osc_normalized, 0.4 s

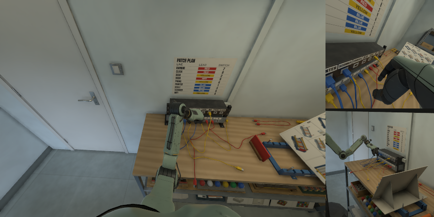R 347 -588 180, 9 -22 -97, -48 -86 15, 16, tips 19 32 149, 21 81 150, 8 52 90, -14 49 80. Base. Head -43 41. Camera 92 -57 782, 55 -51 -66, -68 -74 0

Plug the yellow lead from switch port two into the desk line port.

[-0.553, -0.019, -0.079, 0.076, 0.296, 0.326, 0.71, 0.000, 0.000, 0.000, 0.000, 0.000, 0.000, 0.000, 0.000, 0.000, 0.000, 0.000, 0.000, 0.000, 0.000, 0.000, 0.000, 0.000]
